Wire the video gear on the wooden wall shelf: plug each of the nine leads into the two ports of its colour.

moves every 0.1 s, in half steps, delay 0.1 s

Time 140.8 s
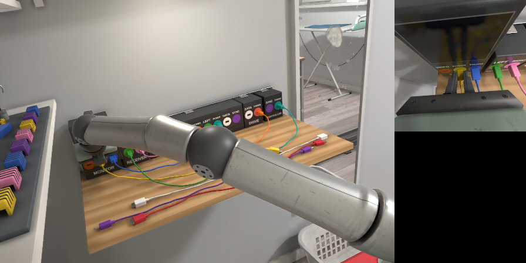C524 R403603459473572563592500539014e495562373

hold
hold
R499498497
R502494494
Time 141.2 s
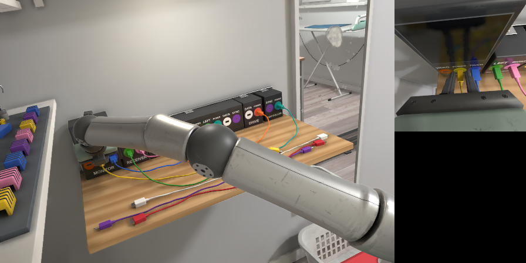C524 R403603459472571564592500540024e495561372

R504490491
R509486484500502500500
R513484480500504500500
R526480474498510499500
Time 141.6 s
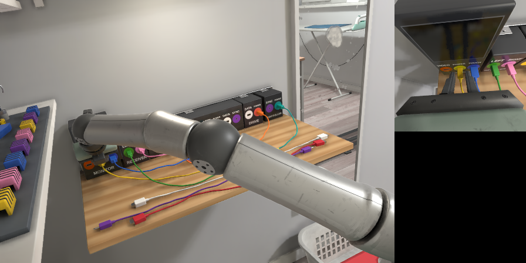C524 R404600456473571565592500539024e496558370

R545482476498520499500
R561488479496528498500
R574492484496534500500
R583498494496538500500
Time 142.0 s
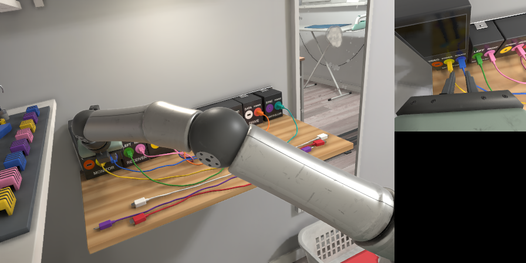C524 R415597451484573567597500523024e499550362

R586502502494538498500
R587504509494538498500
R589504510496538500500
R590504508496536500500
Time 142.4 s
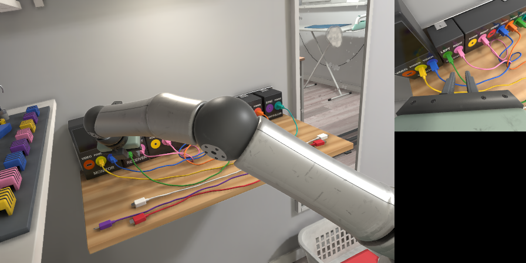C524 R434597452503575566600501494024e502544357

R589504510496536500500e508488491
R589504510496538500500
R587504509496538500500
R591504511496538500500
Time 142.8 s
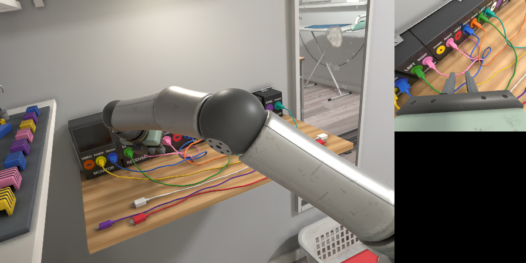C524 R454598454521577560594501467024e504540355

R592504509496538500500
R588506508495536502500
R587506509495536502500
R589504510497538501500
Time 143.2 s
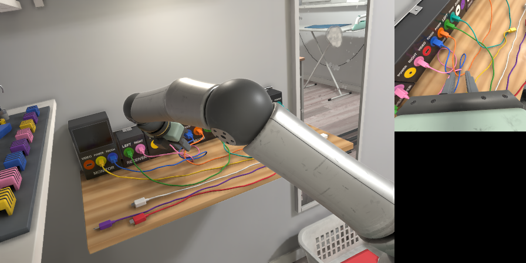C524 R474599456535580549581501442024e507537356

R590502508497538501500
R588504508497536503500
R587504509497536503500
R587504509497538503500
